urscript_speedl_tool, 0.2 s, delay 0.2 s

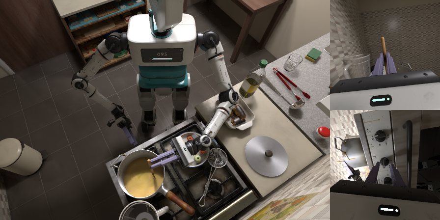R -203 1184 426, 50 0 -86, 25 96 15, 40. L -63 847 210, -89 -17 -42, -42 0 91, 11. Base. Camera 1978, -1 88 48, 100 1 0

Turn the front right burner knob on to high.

speedl(in_tool([0.000, 0.000, 0.000, 0.00, 0.00, 0.00]), a=5) # right
rq_move(176) # right
speedl(in_tool([-0.015, 0.132, 0.078, 0.00, 0.00, 0.00]), a=5) # left
rq_move(254) # left
set_base([0.000, 0.000, 0.00])
